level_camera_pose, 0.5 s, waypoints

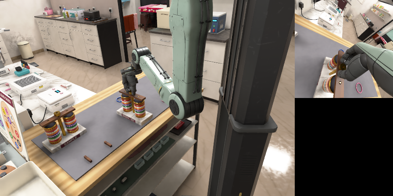R -127 547 1006, 1 100 0, -51 0 86, 31, tips 19 30 149, 31 81 150, 8 81 150, -13 48 78. Base. Camera 723, -4 51 86, 100 7 0
R468637502501600500449500586031t500500500i500500500m500500500r500500500 B500500500

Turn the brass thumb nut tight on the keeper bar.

R469637502500600500450500587022t500502500i500495500m500490500r500500502
